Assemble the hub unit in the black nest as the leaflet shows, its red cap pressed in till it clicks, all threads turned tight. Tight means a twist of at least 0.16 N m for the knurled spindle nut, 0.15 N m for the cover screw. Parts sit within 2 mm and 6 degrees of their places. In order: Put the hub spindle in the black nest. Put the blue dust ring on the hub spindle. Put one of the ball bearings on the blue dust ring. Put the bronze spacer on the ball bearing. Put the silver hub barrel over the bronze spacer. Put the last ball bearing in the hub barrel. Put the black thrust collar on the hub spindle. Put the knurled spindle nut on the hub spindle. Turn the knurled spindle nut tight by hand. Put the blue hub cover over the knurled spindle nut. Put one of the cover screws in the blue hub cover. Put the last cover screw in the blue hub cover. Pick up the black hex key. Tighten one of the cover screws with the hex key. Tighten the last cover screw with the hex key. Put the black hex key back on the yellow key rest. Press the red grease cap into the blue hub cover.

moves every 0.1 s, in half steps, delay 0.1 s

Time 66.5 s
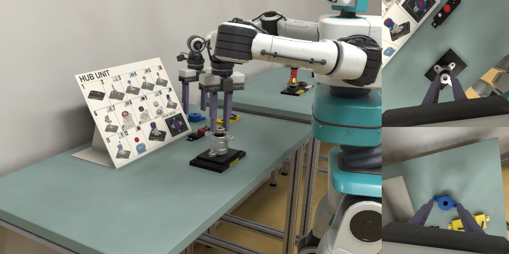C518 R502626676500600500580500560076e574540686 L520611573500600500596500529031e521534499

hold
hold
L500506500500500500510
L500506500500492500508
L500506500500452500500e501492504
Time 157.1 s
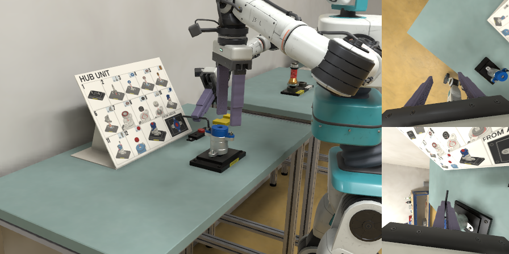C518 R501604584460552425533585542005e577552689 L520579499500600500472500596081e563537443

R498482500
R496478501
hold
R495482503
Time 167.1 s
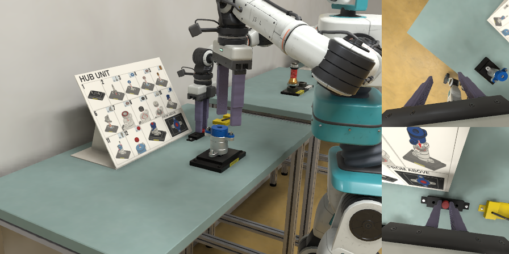C518 R508632634499600499553501585024e567548679 L520579499500600500472500596081e563536443

R500494500
R500484500
R503472493
R504460481
R508446460
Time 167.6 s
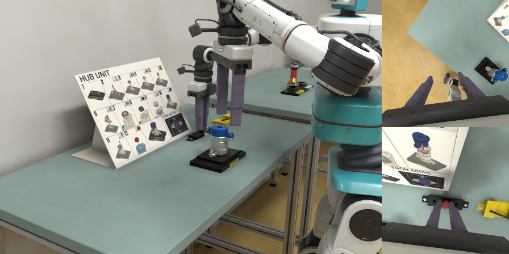C518 R508627633499600499553501585024e567545679 L520579499500600500472500596081e563536443

R514434436
R517430419
R519436411
R519446402
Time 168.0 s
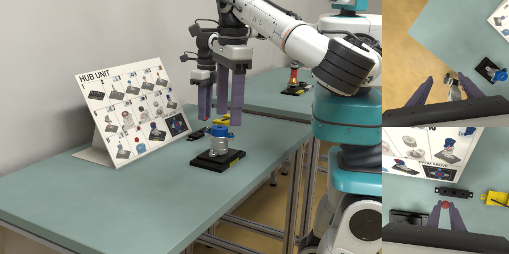C518 R511613618499600500553501585024e562538672 L520579499500600500472500596081e563536443

R521454400e469468439
R522460396
R524470393
R524482393
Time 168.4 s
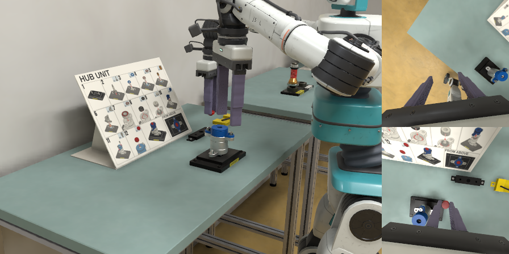C518 R516603596499600500553500585024e555532657 L520579499500600500472500596081e563537443

R522492396
R518502415
R511514445
R505516473
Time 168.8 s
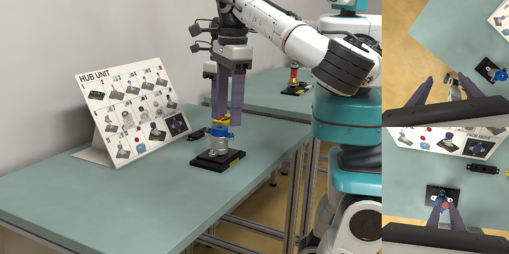C518 R520602575500600500553500585024e551532643 L520579499500600500472500596081e563537443

hold
R500502500
hold
hold
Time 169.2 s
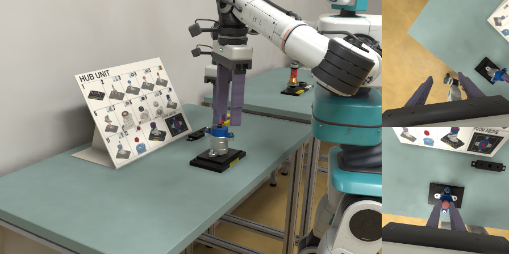C518 R520604573499600499553501585024e551533642 L520579499500600500472500596081e563537443

R498504502
R498506502
R500510502
R500514500
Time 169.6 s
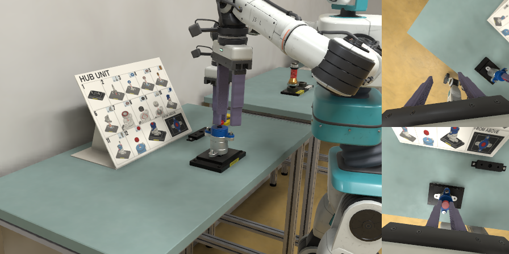C518 R520605574499600499553501585024e551534643 L520579499500600500472500596081e563537443

R500516500
R502514500
R500512500
R500516500
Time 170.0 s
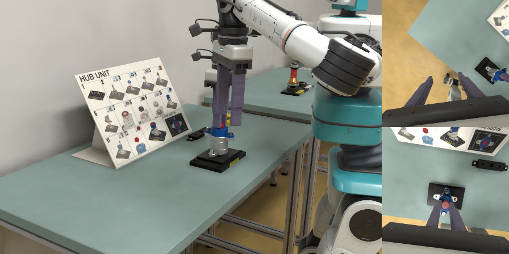C518 R520607574499600499553501585024e551535643 L520579499500600500472500596081e563537443

R500516500
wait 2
R500512500
R500508500
R500502500
R500498500
hold
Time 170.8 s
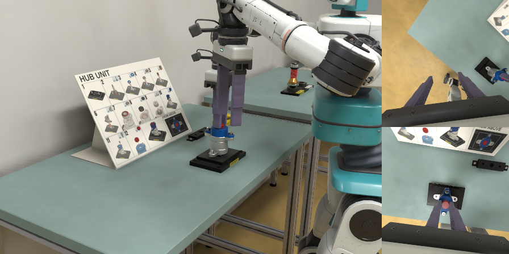C518 R520607574499600500553501585024e551535642 L520579499500600500472500596081e563537443

hold
R500498500500500500540
R500498500500500500540
R500498500500500500540
R500498500500500500540
R500498500500500500540
R500498500500500500537
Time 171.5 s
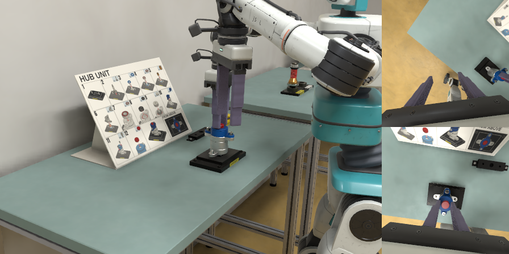C518 R520607574499600499553501585054e551535643 L520579499500600500472500596081e563537443

R500500500
hold
R499492504
R498474509
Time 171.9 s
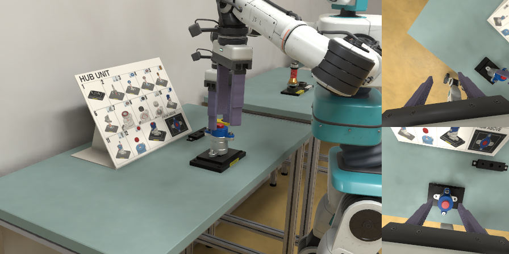C518 R520607574499600499553501585080e551534643 L520579499500600500472500596081e563537443

R494456532500506500500
R489444565502516500500
R482446593500522498500
R480462606500524498500
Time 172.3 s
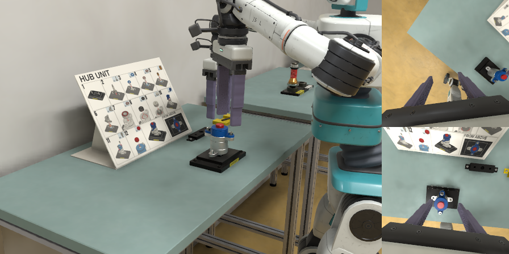C518 R518596584499600500560501580080e554529653 L520579499500600500472500596081e563537443

R482484595502520498500
R487500568502512500500
R492506540502506500500
hold
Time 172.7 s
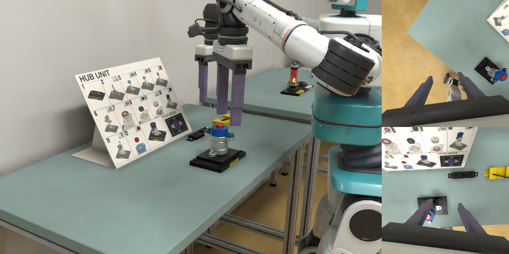C518 R515593602500600500569500572080e559529664 L520579499500600500472500596081e563537443

R500502502
hold
hold
hold
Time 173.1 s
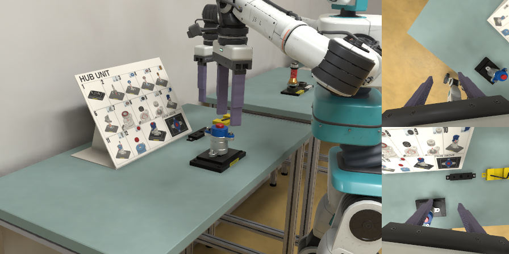C518 R515594603500600500570500572080e559529664 L520579499500600500472500596081e563537443

hold
hold
hold
hold
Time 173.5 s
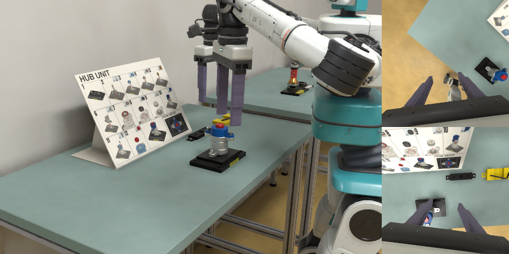C518 R515594603500600500570500572080e559529664 L520579499500600500472500596081e563537443

hold
hold
hold
hold
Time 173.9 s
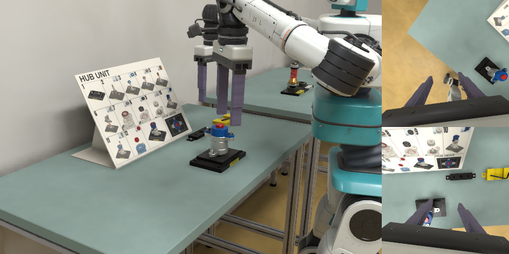C518 R515594603500600500570500572080e559529663 L520579499500600500472500596081e563537443

done
